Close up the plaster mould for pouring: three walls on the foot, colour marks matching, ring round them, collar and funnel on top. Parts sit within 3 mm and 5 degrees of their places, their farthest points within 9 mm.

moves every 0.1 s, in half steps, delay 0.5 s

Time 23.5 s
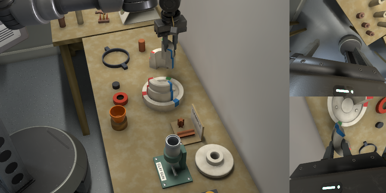C546 R518706513499600500404499472024e491616462 L335676653500600500576500435110e279582640

R502538488
R499520502
hold
hold
hold
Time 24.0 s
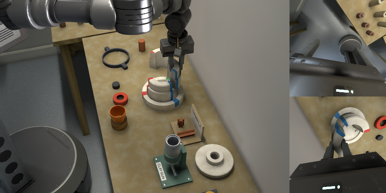C546 R521714494498600501402499481024e489622448 L335676653500600500576500435110e279582640

hold
R496506500
R489516499
R488522498
R490522497
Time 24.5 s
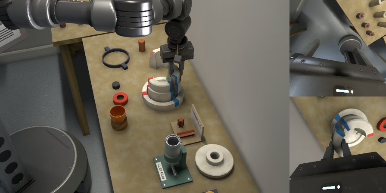C546 R521717494499600501402499481024e489623449 L335676653500600500576500435110e279582640

R494518499
R496514500498500499500e501516498
R497506501e500514500
Re500504500
hold
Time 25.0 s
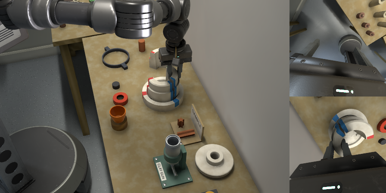C546 R519721494499600501402499481024e489625448 L335676653500600500576500435110e279582640

hold
hold
R500502500500500500524
hold
hold
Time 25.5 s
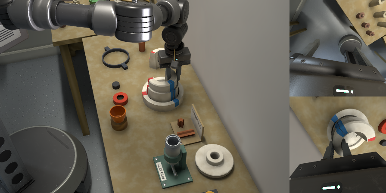C546 R519723494499600500402499481024e489627448 L335676653500600500576500435110e279582640

hold
hold
hold
hold
hold
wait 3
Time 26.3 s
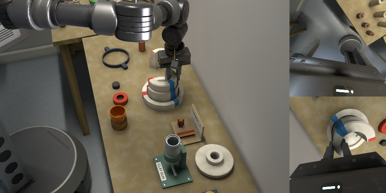C546 R519723494499600500402499481034e489627448 L335676653500600500576500435110e279582640

hold
R500488500
R500472500
R499452506500494500500
R496440516500486500500
R489444546500460500500
R483456577500434500500
R479476598500416500500e517472575
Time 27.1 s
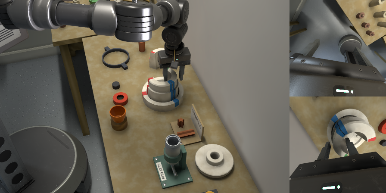C546 R519722494499600500402499481048e489626447 L335676653500600500576500435110e279582640

R476492603500410500500e515474590
R476502603500410500500
R476506603501410498500
R477510597501414498500
R480514592500420500500
